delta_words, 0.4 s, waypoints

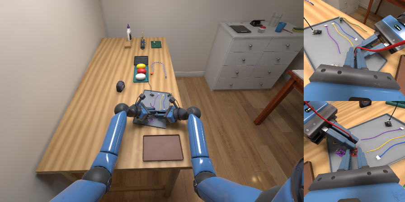R 38 684 555, -76 51 40, 46 0 89, 21. L 10 668 567, 70 55 45, 53 3 -85, 9. Camera 707, 0 72 70, 100 0 0

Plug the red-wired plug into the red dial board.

R up 1 away 1 ccw 2 close 21 L up 4 tipnear 1 cw 3 tipright 1 open 1
